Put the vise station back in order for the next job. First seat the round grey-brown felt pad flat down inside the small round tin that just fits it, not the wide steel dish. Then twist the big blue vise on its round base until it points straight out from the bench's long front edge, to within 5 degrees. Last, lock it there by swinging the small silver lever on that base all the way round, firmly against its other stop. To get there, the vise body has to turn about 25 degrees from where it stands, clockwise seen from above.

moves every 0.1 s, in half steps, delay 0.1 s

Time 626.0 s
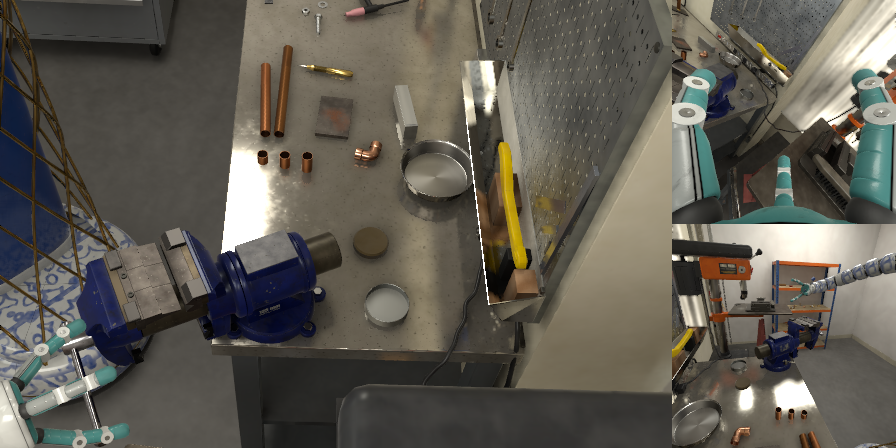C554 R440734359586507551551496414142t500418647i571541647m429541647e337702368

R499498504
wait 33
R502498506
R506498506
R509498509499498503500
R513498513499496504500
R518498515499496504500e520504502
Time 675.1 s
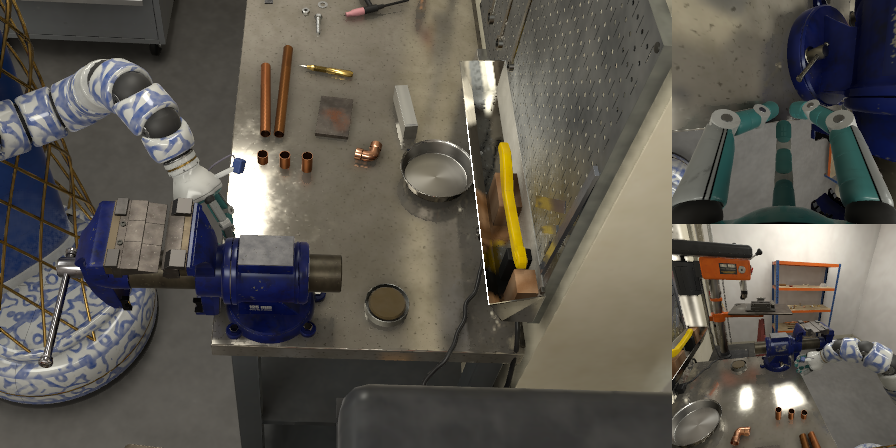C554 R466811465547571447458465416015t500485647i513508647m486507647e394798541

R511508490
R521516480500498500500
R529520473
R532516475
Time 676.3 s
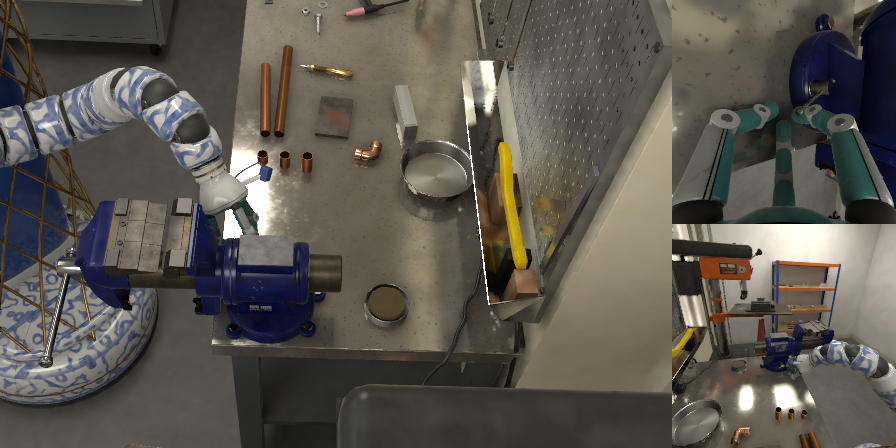C554 R478815464544571445455465418015t500485647i509513646m486507647e400799536

R560504522500524500500i506492501
R578506518500524500500i507490501
R596508504500522500500i511487502
R599510488502518499500i517482504
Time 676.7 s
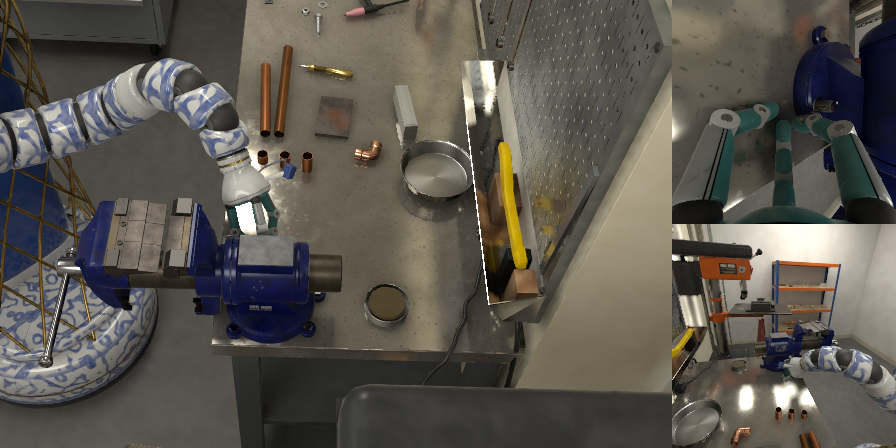C554 R486814467535570438442464427019t500485647i498522642m486507647e408799535

R579512484503510501500i524477506
R504504501500500500500t500501500i529476508m501500500
R503506501501498502500i536478510
Ri539476510
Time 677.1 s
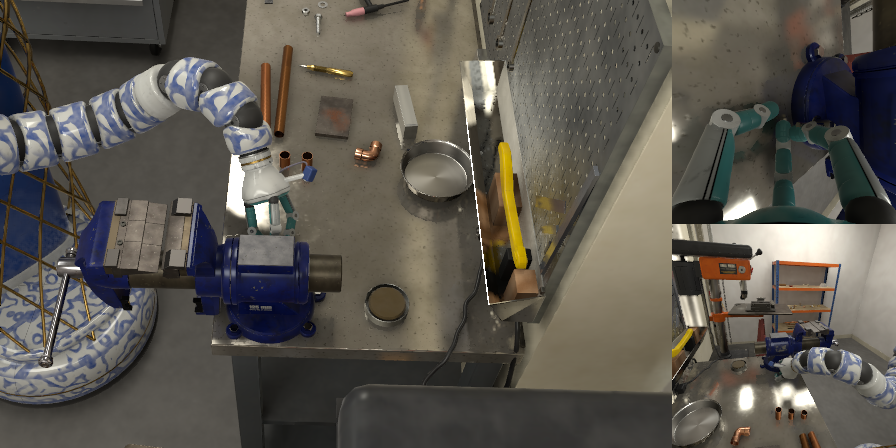C554 R492814466531570435437465431019t500485647i491520638m486507647e416796530

Ri542475510
Ri544473509
Ri547473509
R508504497i550472508
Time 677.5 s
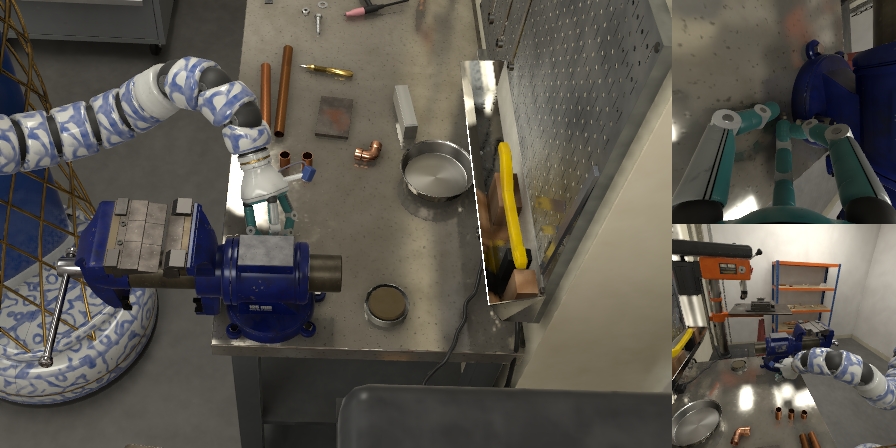C554 R491814466531570435436465432017t500486647i494519640m487507647e416797531

R506504498i553472508
R505504496i554473507
R503504497i555474507
Ri556475506
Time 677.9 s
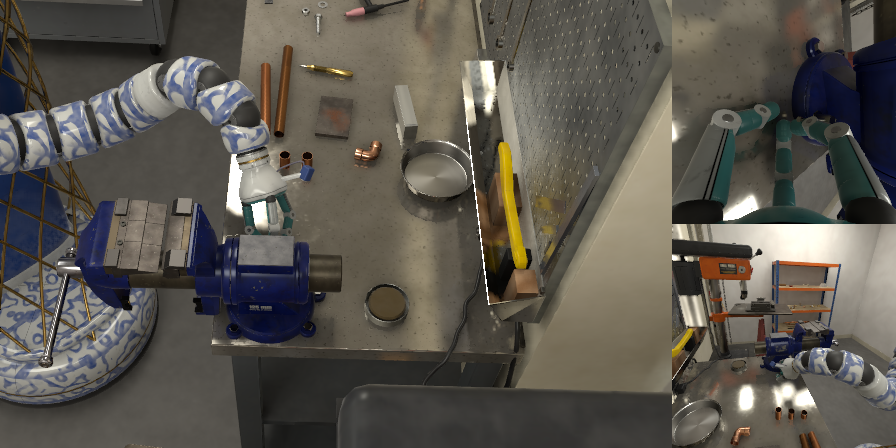C554 R491814466531570435436465432016t500486647i497518642m487507647e415797531

R506504498i556477506
R506504498i556478505
R506504498i557479504
R505504496i557480504
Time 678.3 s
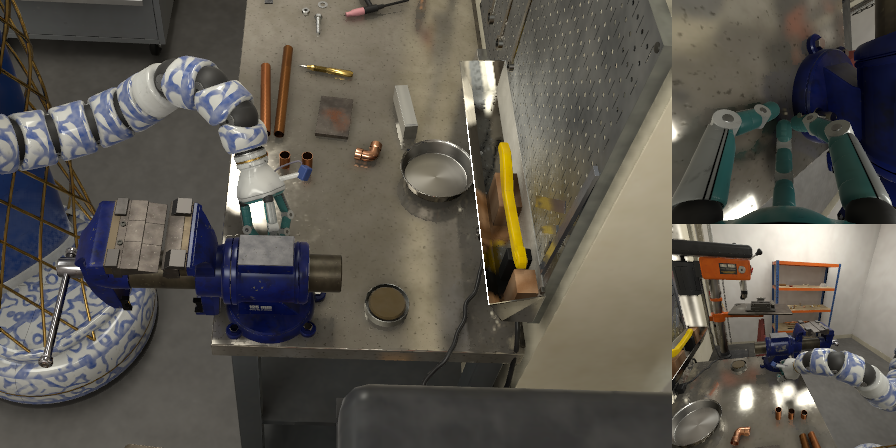C554 R489814467531570435436465432015t500486647i501517644m487507647e414797532

Ri556480503
R509502495i556481503
Ri555482502
Rt500499500i556482502
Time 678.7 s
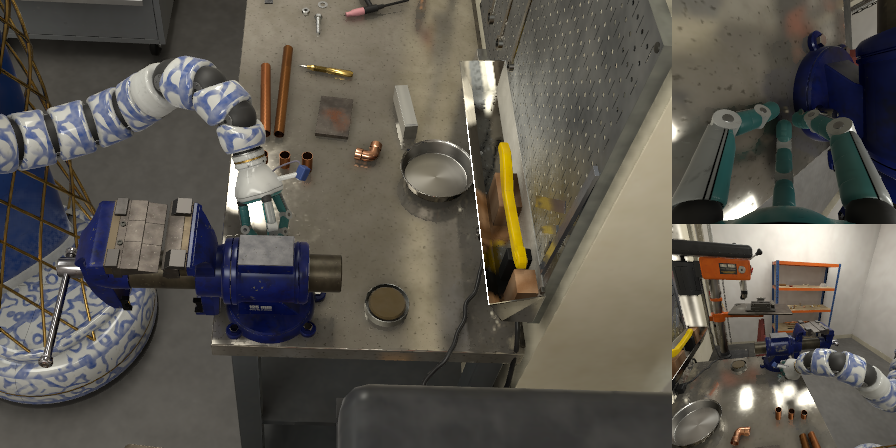C554 R489814467531570435436465432015t500486647i505516645m487507647e414798533

R500500494
R481500494i556483502
R462494500t500497500i558485501m497501500
R449482511t500499500i553488500m499500500
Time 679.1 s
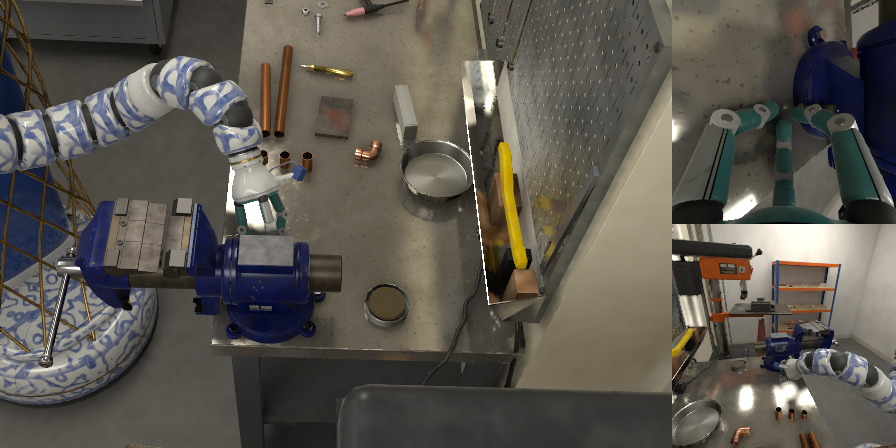C554 R486815467531570435436465432015t500485647i513511647m487507647e413798533

R452462533t500490500i554499495m490506500
R460434556498496501500t500493500i544500494m494504500e475454563
R465396577497492497500t500489500i541506493m490506500
R472396579498486501500t500486500i501510499m488507500e475420578
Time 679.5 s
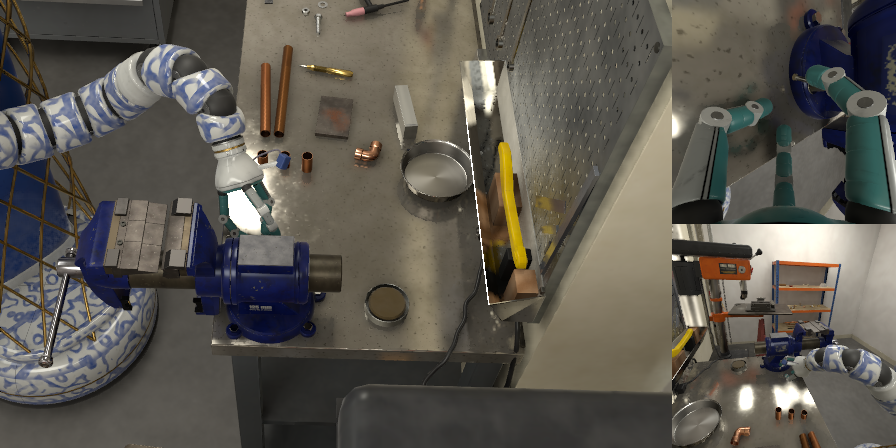C554 R479808472531570436438465430054t500476647i557506646m480511647e408797539

R478392573499484503500t500486500i479506501m487507500
R479388570499482503500t500484500i481510502m486508500
R480394566499482503500t500485500i490509501m486508500
R482406559501484502500t500484500i502512500m485509500e475414551
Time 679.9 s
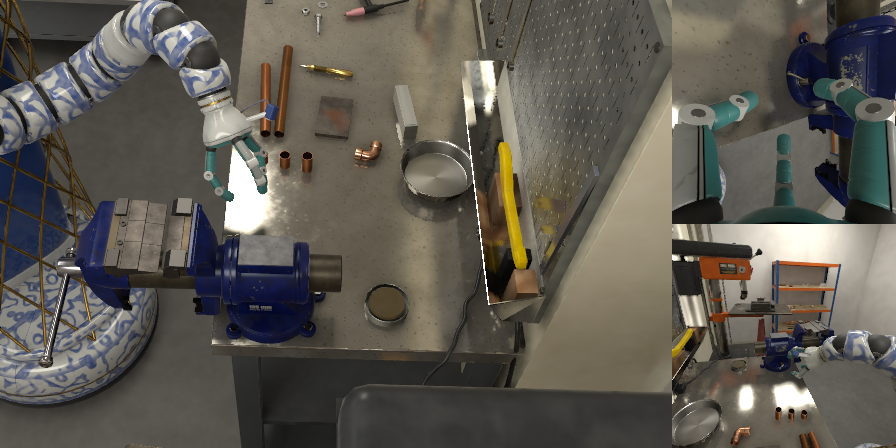C554 R476791484537570439445464425070t500458647i544517647m465520647e405783551

R484424547501486502500t500491500i502508500m491506500e473420540
R488442534501490502500t500484499i512511499m485509499
R491462522t500485500i513509500m486508499
R496478512500496500500
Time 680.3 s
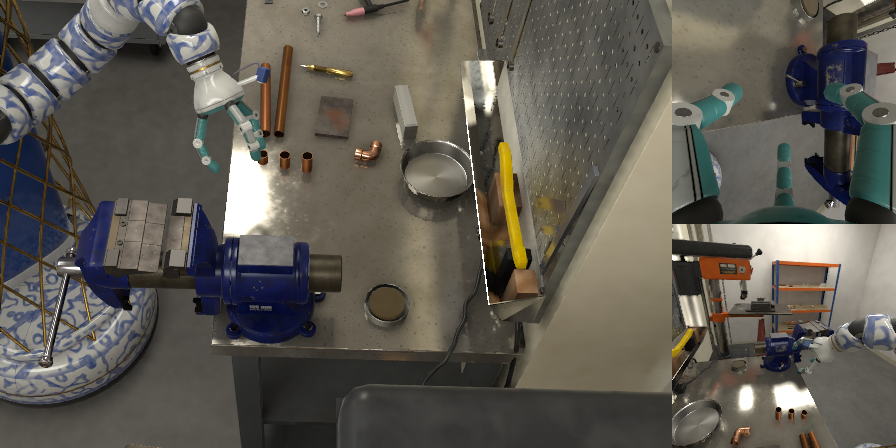C554 R473779492541571443451464421101t500441647i551529647m450529647e401771559

hold
hold
hold
hold
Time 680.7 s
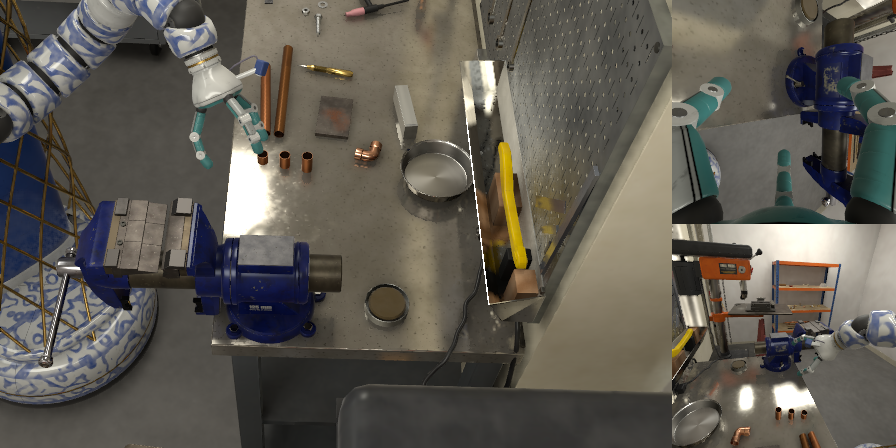C554 R473777493542571443452464420119t500433647i558533647m442534647e400768560

hold
hold
hold
hold
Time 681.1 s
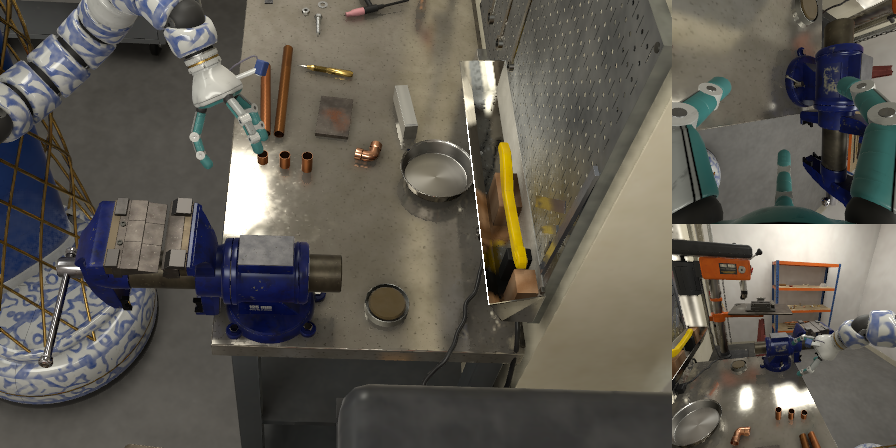C554 R473777493542571443452464420119t500432647i558533647m442534646e400769560

hold
hold
hold
hold
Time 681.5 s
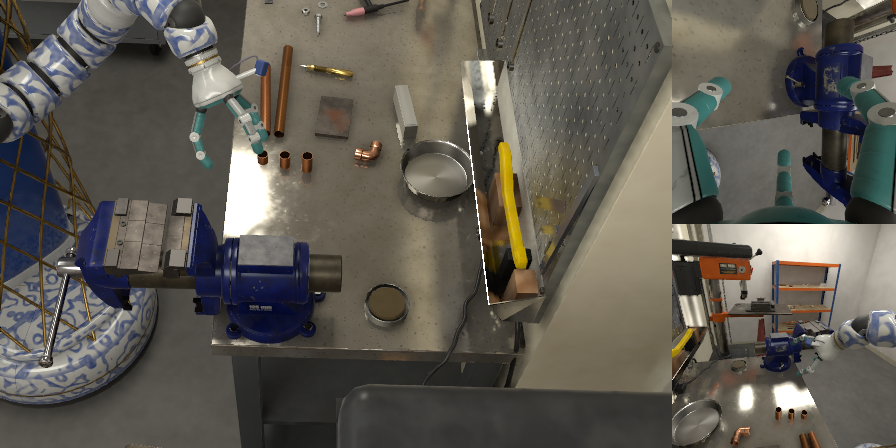C554 R473777493542571443452464420119t500432647i558533647m442534646e400769560

hold
hold
hold
hold
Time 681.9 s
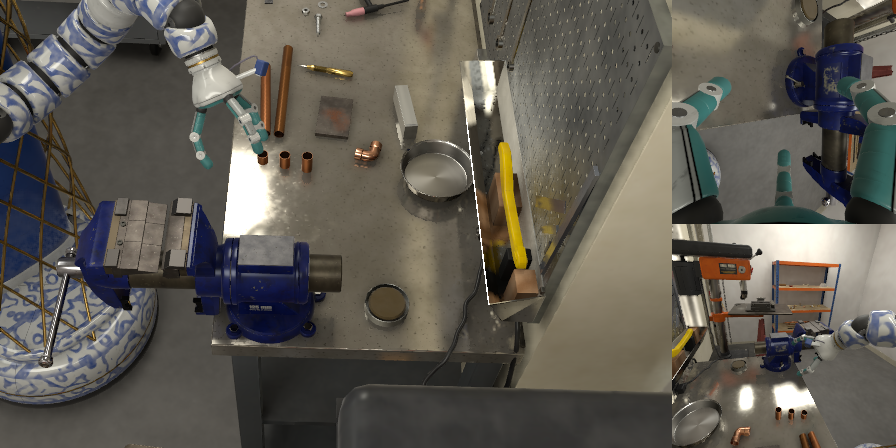C554 R473777493542571443452464420119t500432647i558533647m442534646e400769560

hold
hold
hold
hold
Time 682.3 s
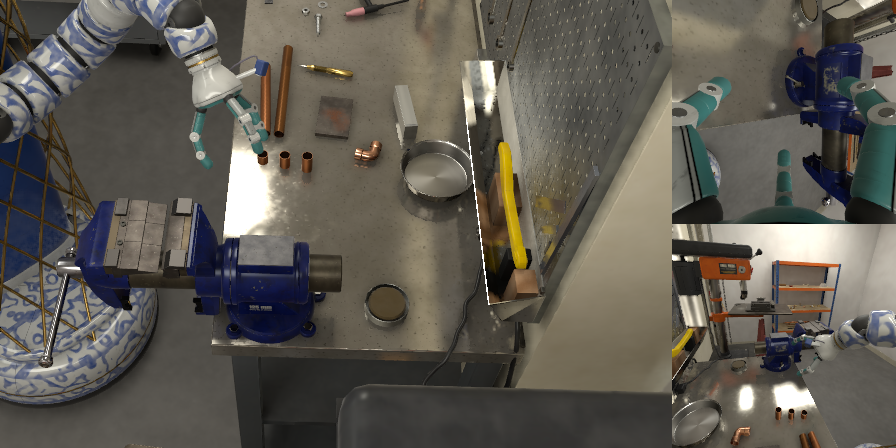C554 R473777493542571443452464420119t500432647i558533647m442534646e400769560

hold
hold
hold
hold
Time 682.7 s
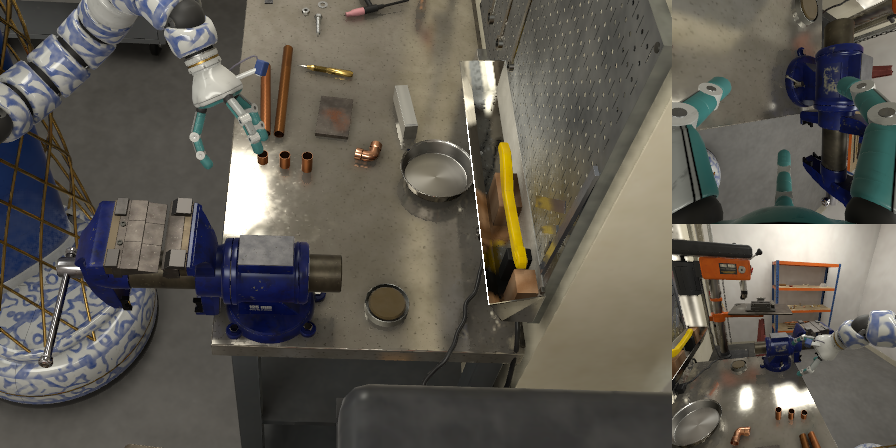C554 R473777493542571443452464420119t500432647i558533647m442534646e400769560

done
